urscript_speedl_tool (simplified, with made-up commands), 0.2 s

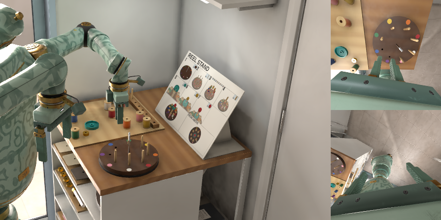R -244 720 1123, 0 100 0, -33 0 -94, 110. L -120 930 1647, 1 100 -1, 26 -1 -96, 24. Base. Camera 1086, 2 47 88, 100 -5 0

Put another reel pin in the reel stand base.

right: speedl(in_tool([0.000, 0.000, 0.000, 0.00, 0.00, 0.00]), a=5)
right: rq_move(0)
left: speedl(in_tool([0.080, -0.220, 0.020, 0.00, 0.00, 0.00]), a=5)
left: rq_move(200)
set_base([0.000, 0.000, 0.00])
